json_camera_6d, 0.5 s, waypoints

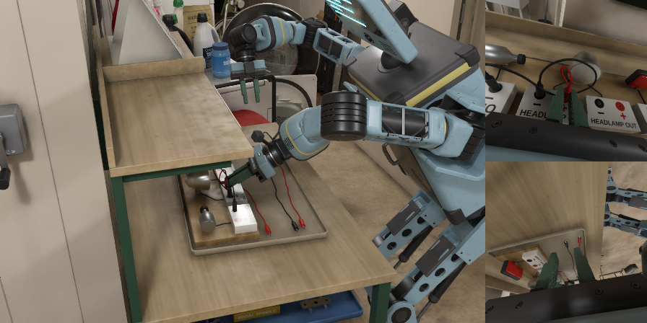R 29 -202 1822, 14 99 -3, 98 -13 15, 28. L -33 53 1516, -84 52 14, -14 -46 88, 10. Base. Camera 814, -2 -89 -46
{"right": {"position": [0.029, -0.202, 1.822], "rotation": [-0.150, 0.046, 0.988, 0.979, -0.131, 0.155], "gripper": 0.028}, "left": {"position": [-0.033, 0.053, 1.516], "rotation": [-0.518, -0.720, -0.463, -0.140, -0.462, 0.876], "gripper": 0.010}, "base": [0.000, 0.000, 0.000]}

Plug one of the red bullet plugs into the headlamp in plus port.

{"right": {"position": [0.029, -0.201, 1.822], "rotation": [-0.150, 0.046, 0.988, 0.979, -0.131, 0.155], "gripper": 0.028}, "left": {"position": [-0.033, 0.053, 1.515], "rotation": [-0.518, -0.720, -0.463, -0.140, -0.462, 0.876], "gripper": 0.028}, "base": [0.000, 0.000, 0.000]}
